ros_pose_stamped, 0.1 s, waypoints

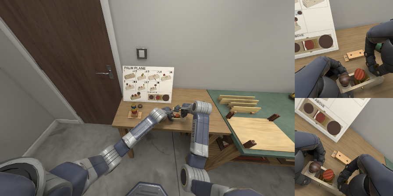R 565 -199 59, 0 0 -100, 100 1 0, 1, tips 15 39 124, 22 48 123, 7 63 126, -10 40 61, -21 39 55. L 562 -123 27, 5 -53 -85, -100 -8 -1, 32, tips 16 -23 124, 24 -69 125, 7 -69 125, -10 -43 56, -22 -42 51. Base. Head 6 43. Camera 115 8 625, 73 8 -68, 11 -99 0
right_pose: {position: {x: 0.5649, y: -0.1993, z: 0.0592}, orientation: {x: -0.702, y: -0.712, z: -0.003, w: 0.001}}
right_gripper: {position: 0.0011}
right_thumb: {thumb_x: 0.0151, thumb_y: 0.0394, thumb_z: 0.1239}
right_index: {index_x: 0.0223, index_y: 0.0481, index_z: 0.1230}
right_middle: {middle_x: 0.0071, middle_y: 0.0628, middle_z: 0.1256}
right_ring: {ring_x: -0.0100, ring_y: 0.0399, ring_z: 0.0609}
right_little: {little_x: -0.0207, little_y: 0.0393, little_z: 0.0551}
left_pose: {position: {x: 0.5618, y: -0.1228, z: 0.0274}, orientation: {x: 0.704, y: -0.654, z: 0.205, w: 0.185}}
left_gripper: {position: 0.0318}
left_thumb: {thumb_x: 0.0165, thumb_y: -0.0226, thumb_z: 0.1241}
left_index: {index_x: 0.0242, index_y: -0.0695, index_z: 0.1252}
left_middle: {middle_x: 0.0065, middle_y: -0.0693, middle_z: 0.1245}
left_ring: {ring_x: -0.0097, ring_y: -0.0426, ring_z: 0.0559}
left_little: {little_x: -0.0221, little_y: -0.0421, little_z: 0.0508}
base: {forward: 0.0000, left: 0.0000, turn_left: 0.000}
head: {pan: 0.106, tilt: 0.751}

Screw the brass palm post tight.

right_pose: {position: {x: 0.5672, y: -0.2001, z: 0.0596}, orientation: {x: -0.795, y: -0.607, z: -0.002, w: 0.001}}
right_gripper: {position: 0.0000}
right_thumb: {thumb_x: 0.0183, thumb_y: 0.0612, thumb_z: 0.1145}
right_index: {index_x: 0.0213, index_y: 0.0437, index_z: 0.1210}
right_middle: {middle_x: 0.0055, middle_y: 0.0474, middle_z: 0.1191}
right_ring: {ring_x: -0.0102, ring_y: 0.0401, ring_z: 0.0597}
right_little: {little_x: -0.0208, little_y: 0.0393, little_z: 0.0531}
left_pose: {position: {x: 0.5612, y: -0.1218, z: 0.0257}, orientation: {x: 0.706, y: -0.654, z: 0.200, w: 0.181}}
left_gripper: {position: 0.0177}
left_thumb: {thumb_x: 0.0176, thumb_y: -0.0556, thumb_z: 0.1121}
left_index: {index_x: 0.0218, index_y: -0.0522, index_z: 0.1202}
left_middle: {middle_x: 0.0060, middle_y: -0.0543, middle_z: 0.1187}
left_ring: {ring_x: -0.0098, ring_y: -0.0428, ring_z: 0.0558}
left_little: {little_x: -0.0218, little_y: -0.0421, little_z: 0.0507}
base: {forward: 0.0000, left: 0.0006, turn_left: 0.000}
head: {pan: 0.104, tilt: 0.751}
